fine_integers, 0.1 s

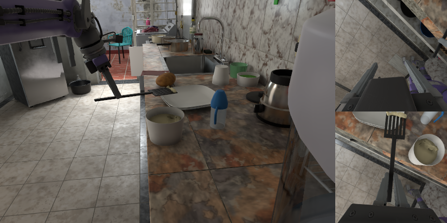R 498 150 125, 30 -13 -94, -40 -92 0, 13. L 458 365 211, 0 0 -100, 0 -100 0, 80. Camera 74 -408 383, 70 57 -43, 63 -78 -2
49774,14984,12460,29667,-6159,5005,1268,45829,36487,21051,31416,0,5,8000

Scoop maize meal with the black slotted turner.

52083,15038,11664,30155,-4488,4954,0,45831,36459,21047,31417,0,0,8000
